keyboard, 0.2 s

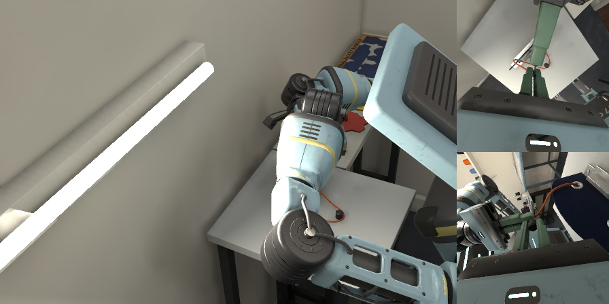R 122 798 951, 6 26 -96, -2 97 26, 17. L 125 799 914, -2 97 26, 100 1 4, 5. Base. Camera 969, -5 63 78, 100 9 0

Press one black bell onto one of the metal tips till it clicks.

R> f1 s4 x17 L> r2 w5 x5
